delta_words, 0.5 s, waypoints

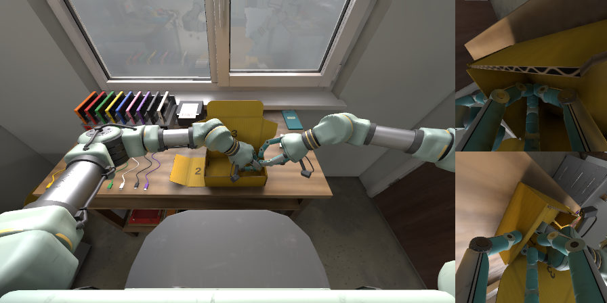R 126 457 359, -72 69 9, -69 -72 -1, 23, tips 0 -25 147, 15 10 145, -13 9 145. L 113 514 367, 64 77 6, -74 64 -22, 0, tips 0 10 147, 5 1 145, -7 -1 146. Base. Head 0 49. Camera 536, 0 76 65, 100 0 0

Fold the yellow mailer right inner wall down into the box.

R left 1 up 1 away 1 tipnear 1 ccw 1 tipleft 2 close 20t500508498i498497499m503496498 L right 2 down 15 near 1 tipaway 0 open 30t500474484i472511477m530515475 B500501500 E504500
